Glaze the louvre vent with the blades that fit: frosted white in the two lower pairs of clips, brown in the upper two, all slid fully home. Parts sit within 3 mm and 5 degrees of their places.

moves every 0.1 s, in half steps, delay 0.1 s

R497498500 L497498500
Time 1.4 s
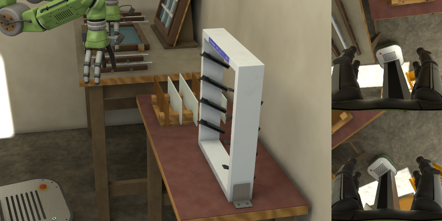C525 R447639632502600500473501404126t518426647i518574647m482574647r482426647e375600653 L449639716500600500507500400126t518574647i518426647m482426647r482574647e375591734

B501496496
B504486485
B507472470
B509460457
L507502487 B510452448
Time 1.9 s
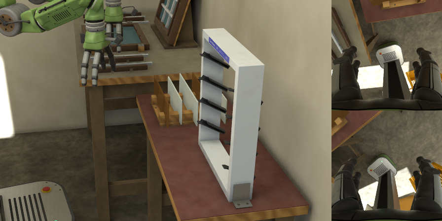C525 R447638622503600499467500406126t518426647i518574647m482574647r482426647e377600647 L454639705501600499501499400126t518574647i518426647m482426647r482574647e381591728

B511449445
B511451447
B510457454
B507468464
R492492514 B504481479
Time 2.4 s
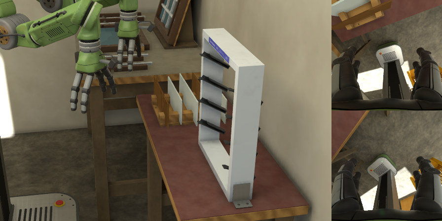C525 R448640578502600501451501413126t518426647i518574647m482574647r482426647e382600619 L470639660500600500483500402126t518574647i518426647m482426647r482574647e400591698

B504493490
B511498487
B523497474
B536494460
B545491451
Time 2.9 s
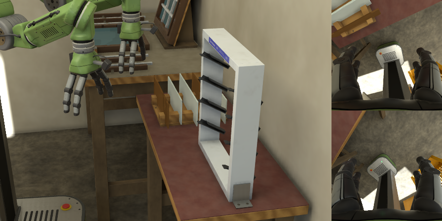C525 R446638572503600499444501417126t518426647i518574647m482574647r482426647e385600613 L474638651501600499476499403126t518574647i518426647m482426647r482574647e409592690

B549489446
B549488445
B544490450
B535493460
B523496474
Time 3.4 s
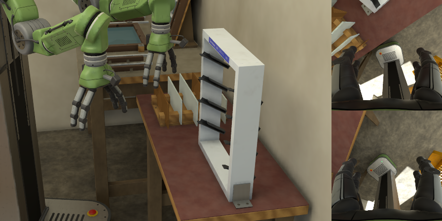C525 R456640551501600500430501429126t518426647i518574647m482574647r482426647e400600605 L498640624499600500458500409126t518574647i518426647m482426647r482574647e438591677

B510498488
hold
hold
hold
hold
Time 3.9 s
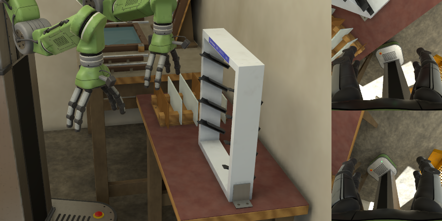C525 R454639548502600499428501431126t518426647i518574647m482574647r482426647e403600603 L499639620500600500455500411126t518574647i518426647m482426647r482574647e445592673

hold
L485504519499492501500t500494500i500506500m500506500r500494500
R497496500 L465506541497482503500t500489500i500511500m500511500r500489500
R493492499499502499500e499494501 L453506560496472504500t500488500i500512500m500512500r500488500
R491492497497502497500e499490501 L452506567495466506500t500491500i500511500m500511500r500489500e476512529
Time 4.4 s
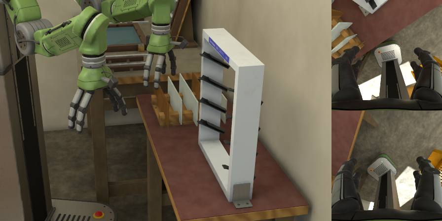C525 R455639547502600499427501431126t518426647i518574647m482574647r482426647e404600602 L495640624499600498463498407115t518566647i518434647m482434647r482566647e442593676

R494490492494502497500e499492501 L459506568495464509500t500493500i500511500m500511500r500489500e461524551
R498492487494502497500e500496500 L473508565495462509500t500495500i500511500m500511500r500489500e465522547
R499490483494502497500 L482506560496462507500t500495500i500511500m500511500r500489500
R498488482494502497500 L492502555496462507500t500494500i500511500m500511500r500489500
R495486479493504499500 L498498552495462509500t500493500i500511500m500511500r500489500
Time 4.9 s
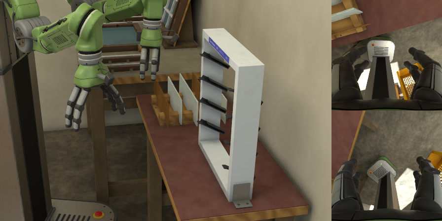C525 R454637544504600495426500433126t518426647i518574647m482574647r482426647e403598603 L487641641494600492495492400089t518555647i518450647m482450647r482550647e432599689

R492484479491504497500 L503496552495462509500t500492500i500511500m500511500r500489500
R491480478490504496500 L510496551496462507500t500491500i500512500m500512500r500488500
R491480475491504495500 L515496549496462507500t500491500i500512500m500512500r500488500
R490480472490504496500 L521492544496464507500t500491500i500512500m500512500r500488500
R490478472490506496500 L527492541496464507500t500491500i500512500m500512500r500488500
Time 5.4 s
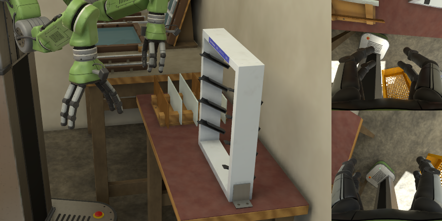C525 R453633538507599488424497435126t518426647i518574647m482574647r482426647e404598602 L490640653491598484530487405059t518542647i518467647m482467647r482533647e428600694

R488476472489506498500 L531490540496462507500t500488500i500513500m500513500r500487500
R486476471489506498500 L531490540496462507500t500488500i500512500m500512500r500488500
R486476471489506498500 L530490541496462507500t500487500i500506500m500506500r500494500
R485476472490506496500 L530490541496462507500t500487500i500505500m500505500r500495500
R483476474489506498500 L530492541495462506500t500496499i500503499m500503499r500497499
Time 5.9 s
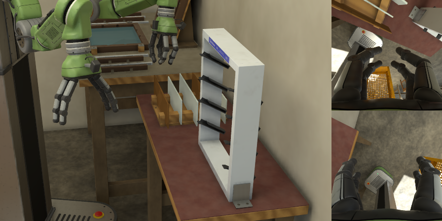C525 R450627529509597478420494440126t518426647i518574647m482574647r482426647e405598601 L498638664491597477561487422027t518525647i518482647m482482647r482518647e432600696

R483476474489506498500 L530492541495464506500t500494498i500512496m500512496r500488496
R483476474489504498500 L530490541496464507500t500497500i500501500m500501500r500499500
R483476474489504498500 L530490541496462507500t500496499i500504499m500504499r500496499
R484476477489506498500 L531490540496462507500t500492497i500509496m500509496r500491496
R482476478489506498500 L531490540495462506500t500498500i500497501m500497501r500503501
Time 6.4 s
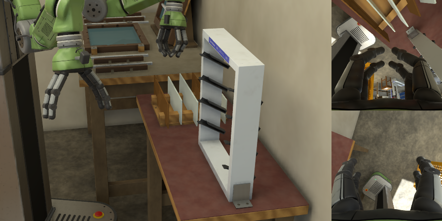C525 R446621522510594468418490444126t518426647i518574647m482574647r482426647e405598600 L507636674494595470584489448013t518517646i518488646m482488646r482512646e437600699

R482478481490506499500 L528490540495462506500
R484480482493504499500 L528490540495462506500
R485480484493504499500 L530490541496464507500t500501501
R487482485493504499500 L531490540496462507500
R487486488493504499500 L530490539495462506500
